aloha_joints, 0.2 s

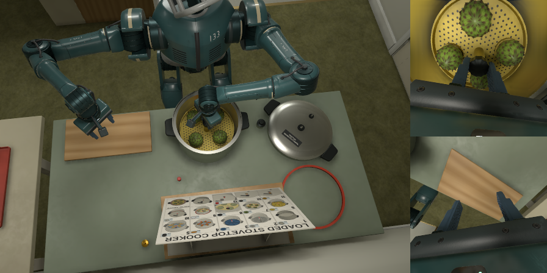R joints 119 78 -99 116 -76 105 -5, 360 -359 1023, 0 0 -100, 70 -72 0, 68. L joints 107 18 -101 114 -78 79 -151, 343 13 931, 0 0 -100, -90 -44 0, 33. Torso joints 335. Base. Camera 767 -54 1962, -33 5 -94, 12 99 1
[1.866, 0.322, -1.760, 1.994, -1.353, 1.376, -2.630, 0.30, 2.077, 1.358, -1.720, 2.025, -1.323, 1.835, -0.082, 0.62, 0.335, 0.000, 0.000, 0.000]

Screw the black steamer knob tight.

[1.845, 0.329, -1.739, 1.995, -1.366, 1.388, -2.838, 0.21, 2.078, 1.358, -1.720, 2.025, -1.323, 1.834, -0.082, 0.62, 0.335, 0.000, 0.000, 0.000]
